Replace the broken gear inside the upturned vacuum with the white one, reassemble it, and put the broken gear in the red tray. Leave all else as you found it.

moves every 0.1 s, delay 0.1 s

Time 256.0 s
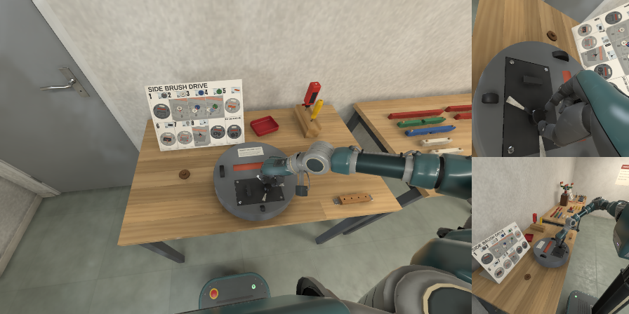C554 R533647326500600500408501540008t515530624i515562626m507544574r490540566l479539559e616562277

R499502498t500504500i501494500
Rt500504500i501494500
R498502499t500504500i501494499
R498503499t500504500
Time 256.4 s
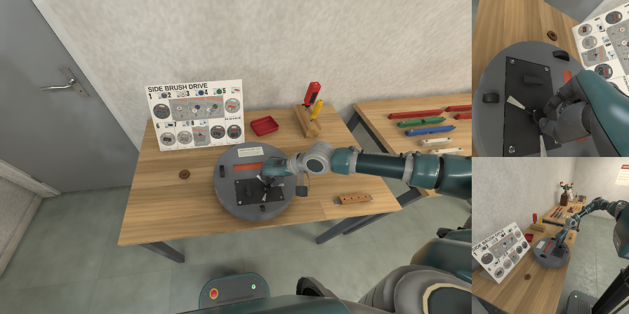C554 R533647326500600500408500540000t515534624i516555626m507544574r490540566l479539559e616562277

R499505499t500504500
R500506499t500504500
R500507498t500505500
R499510498t500505500
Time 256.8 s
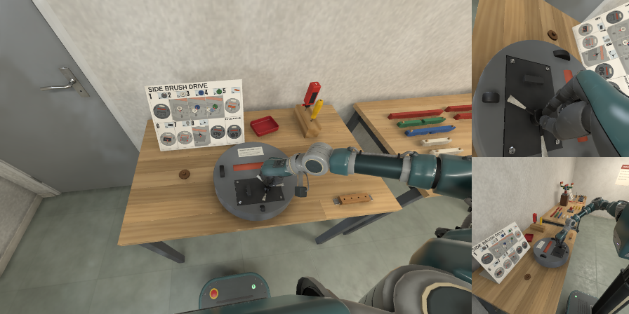C554 R533649327500600500408500540000t515538625i517551625m507544574r490540566l479539559e615563278

R499513499t500505498i500496499m500500499r500500499
R499510499t501511496i501490497m500500497r500500497l500500498
R500504498t501516494i502485494l501500497
R499496499m500500497r500500497
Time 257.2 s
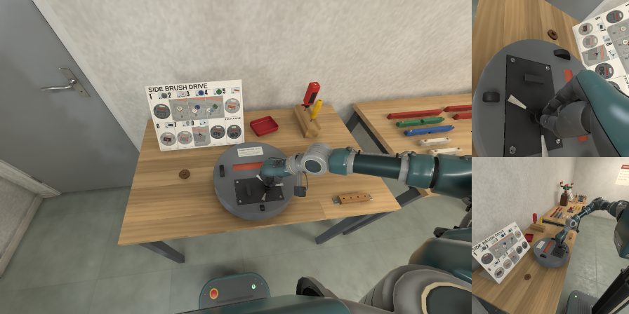C554 R533649327501600500408501540000t515539624i517551625m507544573r490540565l479539559e615563279

R499489499t502515495m500500497r500500497l501501497
R499487498m500500497r500500497
R499492497m500500497r500500497l500500498
Rm500500497r500501497l500500498
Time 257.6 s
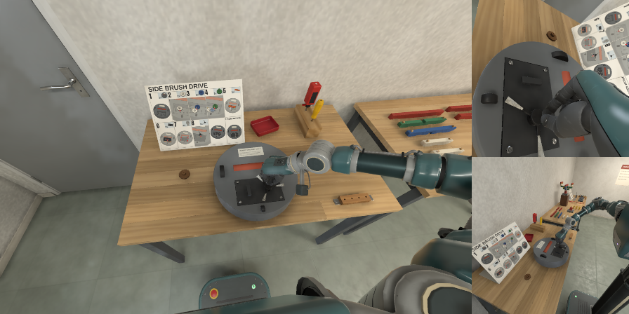C554 R533646326501600500408501540000t514541624i517550625m507544569r490540561l479540555e616562276

Rm500500497l500500498
Rm500500497r500501497l500501498
Rt502512495i502491496
Rt501498500i500508502m500500501r500500499l500500499
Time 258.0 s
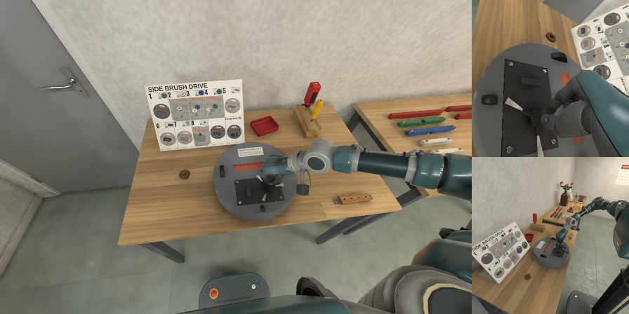C554 R533645326500600500408500540000t514541624i517550625m507544565r490541558l478541552e616562276

Rt500476503i498532503m500500504r500500502l501499501
Rt498460503i498545501m500499507r500499506l501498503
Rt501457500i499543497m500499507l501499505
Rt501469497i500528495m499500505r500500503
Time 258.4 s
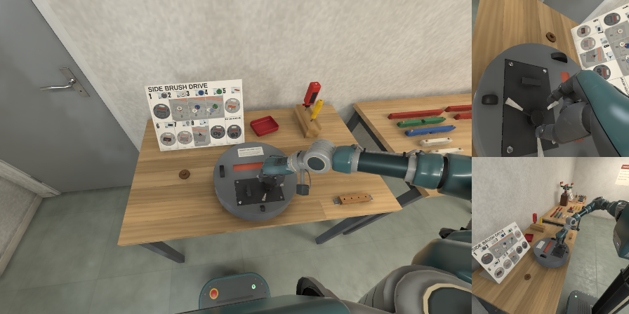C554 R533645326500600500408500540037t513513627i515587628m507543570r490540561l479539554e616562276

Rt501480496r500500502l500499503
Rt500490497r500500502l500500502
Rr500500502l500500502
Rr500500502
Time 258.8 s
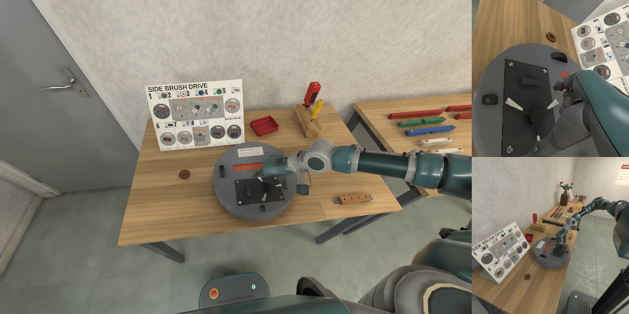C554 R533645326500600500408500540072t515488623i515606624m506544574r490540564l479539558e616562277

R494500501t500508502i500495502l500500501
R485501503501501500500t500514502i500489502
R472502507t500515500i500489501
R459502510502502499500t500512496i499488498e479511530
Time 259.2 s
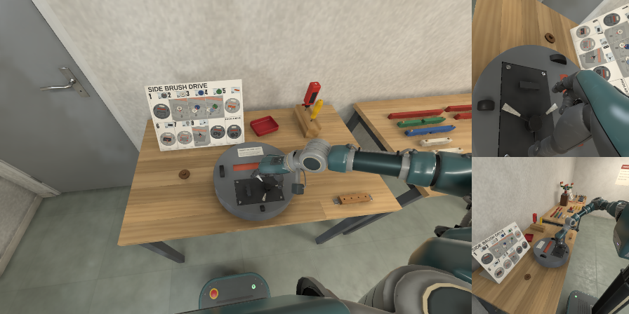C554 R529646328500600500409500541058t515497625i515597626m506544574r490540566l479539559e615563279

R451503512503502499500t500509491i500489492e473512535
R449502513504502500500t501512483i500487484
R450502513503503500500t501509486i501489484
R450501513503503500500t501511490i501491490
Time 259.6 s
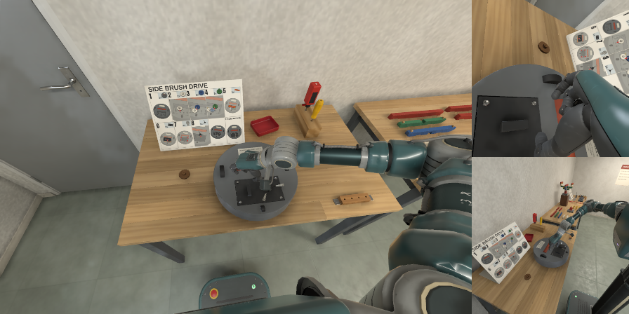C554 R509647334501600504410499543034t516513612i515580614m506544574r490540566l479539559e604568293

R450501514504503500500t501511497i502490497
R450502514504502500500t501511499i501489500
R450502513503502500500t500500499i500499500e458514523
R450502513503502499500t500501499i500498499m500500498r500501498l500501499e456511521
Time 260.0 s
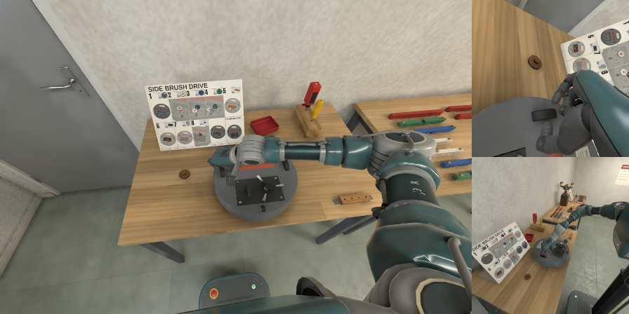C554 R488648340502600508412498547016t517525606i517568608m506544574r490540566l479539559e588576304

R451505513504503499500t500498500i500497500m500500501r500501500l501500500e455513517
R453511512504503500500t500501500r500500501l500500501
R456519512504502500500t500504500l500500501
R459526511503502500500i500499500
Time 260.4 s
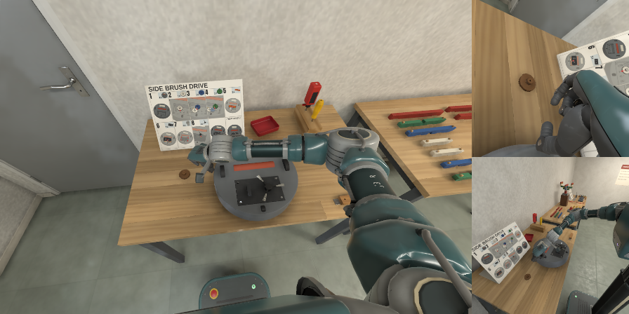C554 R468651347503599512413497550016t517524606i517566608m506543574r490540566l479539560e568582312

R461530511503503500500t500502500i500497499m500500499r500500499l500500499
R461531511504503500500i500499500m501500500r499500500l501500500
R465527509504502500500i500498499
R474521506503501500500t501501500i500501500m500500501e467510495
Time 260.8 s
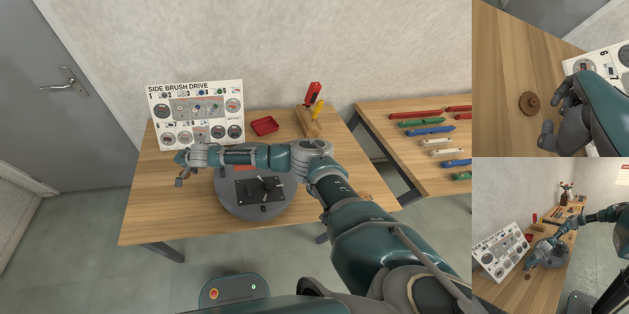C554 R451664352505599516415495553012t517527606i517565608m506543574r490540566l479539559e549591312

R485513504
Rr501500500
R499501499
hold
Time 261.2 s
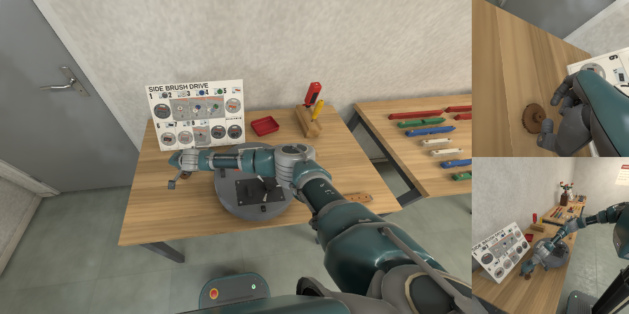C554 R446669354505598518416494553011t518528606i518566608m506543575r490540566l479539560e540594311

R500500499
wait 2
R500500500
hold
R500500499
hold
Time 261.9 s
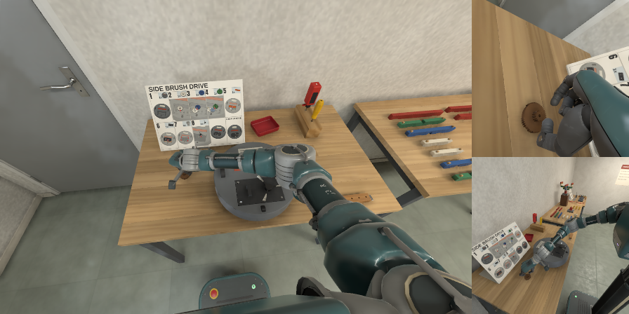C554 R446669354504598518416494553011t518528606i518566608m506543575r490540566l479539560e540594311

hold
R499508499
R499515499
R499518499
R499515499
